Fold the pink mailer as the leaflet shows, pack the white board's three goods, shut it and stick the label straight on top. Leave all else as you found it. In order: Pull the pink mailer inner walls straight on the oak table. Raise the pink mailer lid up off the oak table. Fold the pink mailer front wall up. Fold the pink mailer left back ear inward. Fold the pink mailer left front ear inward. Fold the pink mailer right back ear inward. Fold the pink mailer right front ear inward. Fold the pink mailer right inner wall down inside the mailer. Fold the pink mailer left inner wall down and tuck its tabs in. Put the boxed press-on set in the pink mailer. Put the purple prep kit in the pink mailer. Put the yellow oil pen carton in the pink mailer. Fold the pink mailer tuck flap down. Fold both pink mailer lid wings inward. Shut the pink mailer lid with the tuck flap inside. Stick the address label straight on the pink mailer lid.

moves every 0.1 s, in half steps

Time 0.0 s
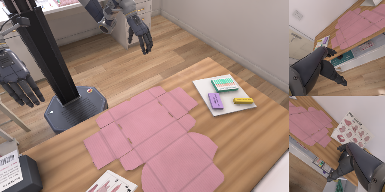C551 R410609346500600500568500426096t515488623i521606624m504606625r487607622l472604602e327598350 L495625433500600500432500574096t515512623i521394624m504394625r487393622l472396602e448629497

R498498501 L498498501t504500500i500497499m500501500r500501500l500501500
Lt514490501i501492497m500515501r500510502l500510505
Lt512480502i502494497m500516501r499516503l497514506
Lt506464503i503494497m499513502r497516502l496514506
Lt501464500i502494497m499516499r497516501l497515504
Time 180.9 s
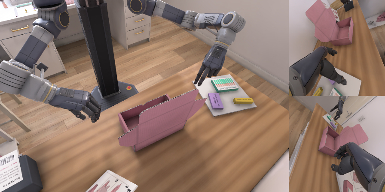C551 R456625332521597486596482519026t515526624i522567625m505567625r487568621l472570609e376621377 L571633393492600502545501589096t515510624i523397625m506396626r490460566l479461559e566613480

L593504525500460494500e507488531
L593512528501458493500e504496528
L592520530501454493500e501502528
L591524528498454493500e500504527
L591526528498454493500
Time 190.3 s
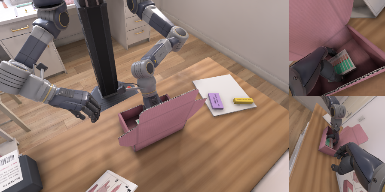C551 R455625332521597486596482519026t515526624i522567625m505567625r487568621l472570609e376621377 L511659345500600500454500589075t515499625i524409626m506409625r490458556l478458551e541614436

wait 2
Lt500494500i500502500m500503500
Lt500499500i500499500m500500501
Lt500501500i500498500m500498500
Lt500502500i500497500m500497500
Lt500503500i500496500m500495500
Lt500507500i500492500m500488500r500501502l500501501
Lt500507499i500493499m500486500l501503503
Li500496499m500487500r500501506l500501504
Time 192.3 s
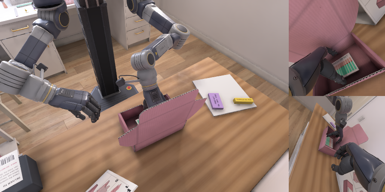C551 R455625332521597486596482519026t515526624i522567625m505567625r487568621l472570609e376621377 L511647345500600500454500589096t515510624i524397625m507395625r491460566l479461560e542610435

L494416513
L485418532
L485440535
L494472519
hold
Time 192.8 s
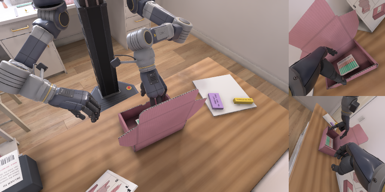C551 R455625332521597486596482519026t515526624i522567625m505567625r487568621l472570609e376621377 L509632350500600500454500589096t515510624i524397625m507396625r491460566l479461560e543602434

hold
hold
L538500527500486500500t500490500i500508500m500509500
L577500549500472500500t500487500i500512500m500513500e542504541
L593498558500468500500t500488500i500511499m500513500e546500547
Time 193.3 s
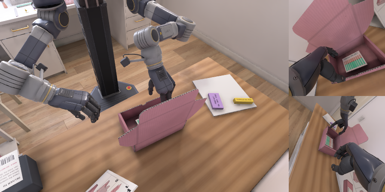C551 R455625332521597486596482519026t515526624i522567625m505567625r487568621l472570609e376621377 L519632356500600500442500582077t515499624i524407625m506406625r491460566l479461560e548603439

L593498558500470500500t500496500i500501500m500503500e542504549
L590500555500470500500t501483500i500508501m500509500r499500498l500500498e539510552
L590500555501470499500t500495500i500504500m500502500r499500500l500500499e535506551
L590500555501468499500t500489500i500508500m500506500r500500498l500500498e531506550
L590500555500468500500t500508500i500498499m500498500r500500501l500500501e528504550
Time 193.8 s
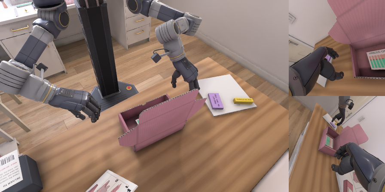C551 R455625332521597486596482519026t515526624i522567625m505567625r487568621l472570609e376621377 L545633371500600500421500561056t515486625i524416626m506414625r490460565l479461558e559604453

L588500555500470500500i500497500e525506550
L589500554500470500500t500508500e521504546
L592502551503468500500e518504543
L593504544501466499500e513500533
L593514520500462500500e503500508
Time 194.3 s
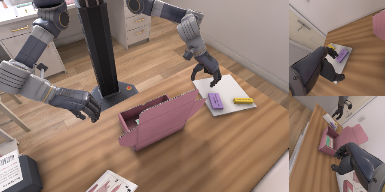C551 R456625332521597486596482519026t515526624i522567625m505567625r487568621l472570609e376621377 L571634384500600500406500533068t515495625i524412626m506412625r490460566l478461560e565606466

L593524493500458500500e492498476
L586532468500456500500e481492447
L579532455500458497500
L544520470500474497500
L511504491
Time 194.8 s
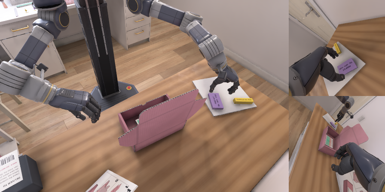C551 R456626332521597486596482519026t515526624i522567625m505567625r487568621l472570609e376621377 L589641377499600501400499501068t515495625i524412626m506412625r490460566l478461560e560604455

hold
hold
hold
hold
L499500499
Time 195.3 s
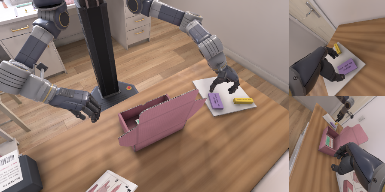C551 R456625332521597486596482519026t515526624i522567625m505567625r487568621l472570609e376621377 L589641377500600500400500501068t515495625i524412626m506412625r490460566l478461560e560604455

L497500500
hold
hold
hold
L499530499
L499560499
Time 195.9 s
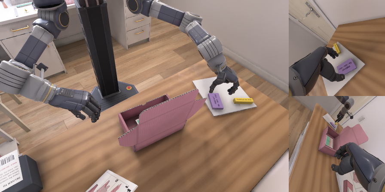C551 R456625332521597486596482519026t515526624i522567625m505567625r487568621l472570609e376621377 L589643376500600500400500501068t515495625i524412626m506412625r490460566l478461560e560606455

L497562500
L499550501
L499542501
L499534501
L499520501
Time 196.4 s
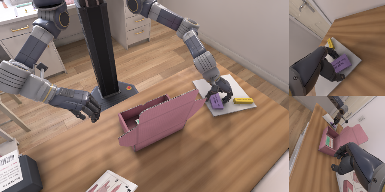C551 R456625332521597486596482519026t515526624i522567625m505567625r487568621l472570609e376621377 L589658376500600500400500501068t515495625i524412626m506412625r490460566l478461560e558613455

Le500496500
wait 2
Lt500497500i500503500m500504501
Lt500496500i500504500m500505501
Li500504500
Lt500496500i500504500m500505500
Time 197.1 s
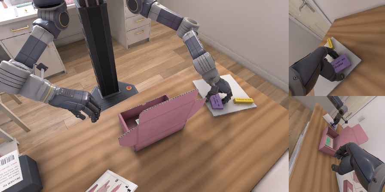C551 R456625332521597486596482519026t515526624i522567625m505567625r487568621l472570609e376621377 L589658376501600500400501501064t515493625i523415626m506413626r490460566l478461560e558612456

Lt500496500i500504500
Li500505500m500505500
Lt500496500i500505500m500505500
Lt500496500i500505500m500505500
Lt500496500i500505500m500505500
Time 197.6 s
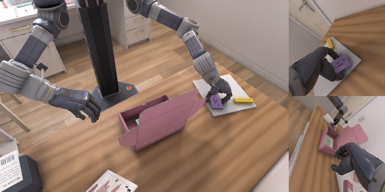C551 R456625332521597486596482519026t515526624i522567625m505567625r487568621l472570609e376621377 L589658376501600500400501501057t515491625i523422626m506415625r490460566l478461560e558612456

Lt500496500i500505500m500505500
Lt500495500i500506500m500505500
Li500506500m500505500
Lt501500500i500501500m500505500
L497504503m500505500
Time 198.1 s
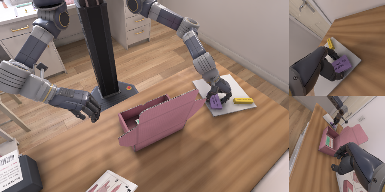C551 R456625332521597486596482519026t515526624i522567625m505567625r487568621l472570609e376621377 L589658376501600500400501501051t515490624i524427626m506420626r490460566l478461560e558612456

Lm500506500
hold
hold
Lt500499500m500506500
hold
hold
Lm500507499
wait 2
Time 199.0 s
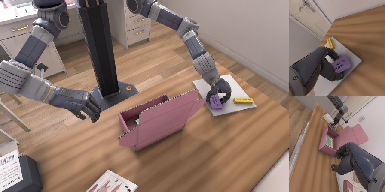C551 R456625332521597486596482519026t515526624i522567625m505567625r487568621l472570609e376621377 L589658376501600500400501501048t515490624i524426626m507427625r490460566l478461560e558612456

Lm500505500
Lt500495500i500504500m500501500
Lt500491500i500506499m499503499r500500498l500500498
Lt501486499i499508498m499505498r500500497l501500497
Lr500500497
Lt501487499i499508499m500506499r500500497l501499497
Lm500506499r500500497
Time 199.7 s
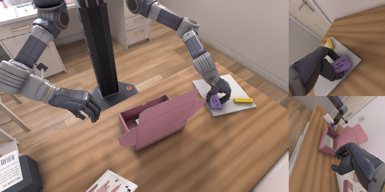C551 R455625332521597486596482519026t515526624i522567625m505567625r487568621l472570609e376621377 L589658376500600500400500501045t515488625i523428625m506428625r490460562l479460556e558612456

Lr500500497l500500498
Lr500500497l500500498
hold
L497498503r500499497l500499498
L497470503
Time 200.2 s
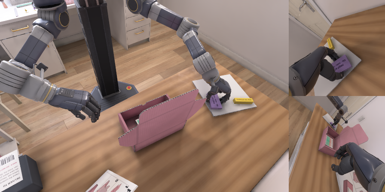C551 R456625332521597486596482519026t515526624i522567625m505567625r487568621l472570609e376621377 L589658376501600500400501501045t515488625i523428626m506428625r490460558l478460553e558612456

L497436503
L484420499500508500500r500499499l500499499
L466426496500516500500
L437450489500530500500e506478503
L410474483500542500500r499498499
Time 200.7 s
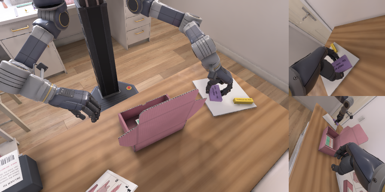C551 R456625332521597486596482519026t515526624i522567625m505567625r487568621l472570609e376621377 L581641374500600500401500515045t515488625i523428626m506428625r490458556l478458551e560606456

L400482482500548500500
L397482482501550501500
L397482482501550501500e495498490
L397484479500548503500e494494486
L400486476499544501500e489496479
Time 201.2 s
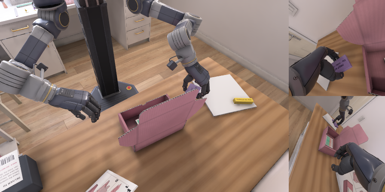C551 R456625332521597486596482519026t515526624i522567625m505567625r487568621l472570609e376621377 L553636369500600501418500558045t515488625i523428626m506428625r489457556l478458551e560606455

L401488472499542501500e483500471
L402492468500536500500e474496457
L405496459500528500500e468496452
L406500455499524501500e461492445
L406500455499524501500
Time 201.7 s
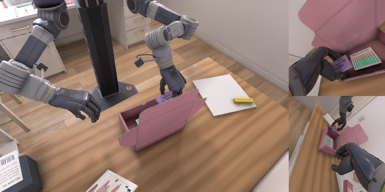C551 R456625332521597486596482519026t515526624i522567625m505567625r487568621l472570609e376621377 L526635358500600500441500581045t515488625i523428626m506428625r489457556l478458551e552604444

L409498455500522500500
L414498457500520500500
L448500474499514501500
hold
L502498504
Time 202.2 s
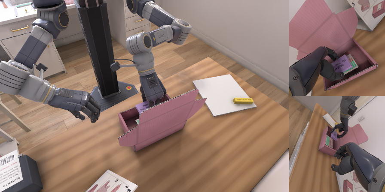C551 R455625332521597486596482519026t515526624i522567625m505567625r487568621l472570609e376621377 L508635349500600501454500589045t515488625i523428626m506428625r489457556l478458551e543604434

hold
hold
hold
L503498503
L504498504
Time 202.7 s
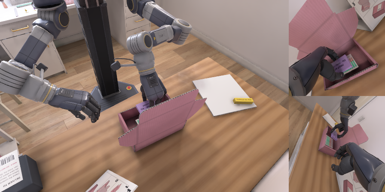C551 R455625332521597486596482519026t515526624i522567625m505567625r487568621l472570609e376621377 L508635349500600500454500589045t515488625i523428626m506428625r489457556l478458551e543604434

hold
hold
hold
L509528484e494504495
L518558468
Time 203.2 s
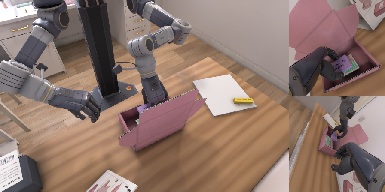C551 R455625332521597486596482519026t515526624i522567625m505567625r487568621l472570609e376621377 L510639347500600500454500589045t515488625i523428626m506428625r489457556l478458551e543604434

L515574478
L505578494
L501560501
L502534504
L502514504
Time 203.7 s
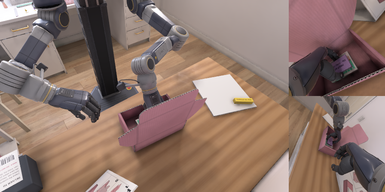C551 R455625332521597486596482519026t515526624i522567625m505567625r487568621l472570609e376621377 L511654345500600500454500589045t515488625i523428626m506428625r489457556l478458551e541613435

L500504503
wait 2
Lt500493499i500503499m500503499
Lt500499500i500499500m500500501
Lt500501500i500498500m500498500
Lt500502500i500497500m500497500
Lt500503500i500496500m500495500
